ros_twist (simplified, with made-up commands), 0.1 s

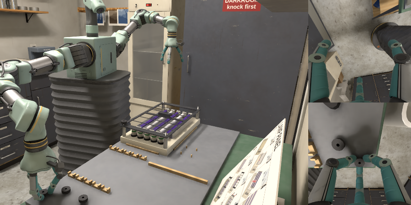R 214 -722 878, 0 0 -100, -71 -70 0, 20, tips 0 -18 146, 15 9 146, -16 9 146. L 393 375 1141, 0 0 -100, 0 -100 0, 142, tips 0 82 147, 71 -41 147, -71 -41 147. Base. Camera 675 -1228 1359, -23 93 -30, 97 24 2

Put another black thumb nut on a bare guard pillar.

right_twist: {linear: {x: -0.001, y: 0.006, z: 0.071}, angular: {x: 0.00, y: 0.00, z: 0.00}}
right_gripper: {position: 0.005}
right_thumb: {thumb_x: 0.000, thumb_y: 0.000, thumb_z: 0.000}
right_index: {index_x: 0.000, index_y: 0.000, index_z: 0.000}
right_middle: {middle_x: 0.000, middle_y: 0.000, middle_z: 0.000}
left_twist: {linear: {x: 0.000, y: 0.000, z: 0.000}, angular: {x: 0.00, y: 0.00, z: 0.00}}
left_gripper: {position: 0.142}
left_thumb: {thumb_x: 0.000, thumb_y: 0.000, thumb_z: 0.000}
left_index: {index_x: 0.000, index_y: 0.000, index_z: 0.000}
left_middle: {middle_x: 0.000, middle_y: 0.000, middle_z: 0.000}
cmd_vel: {linear: {x: 0.000, y: 0.000}, angular: {z: 0.00}}
